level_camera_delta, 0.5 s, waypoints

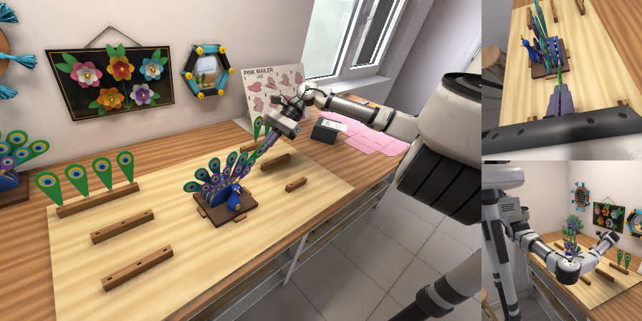R 109 393 614, -57 71 -41, -59 -1 81, 1. Base. Camera 527, 5 59 80, 100 -8 0

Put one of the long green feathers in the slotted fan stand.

R480514485500500500499 B500500500
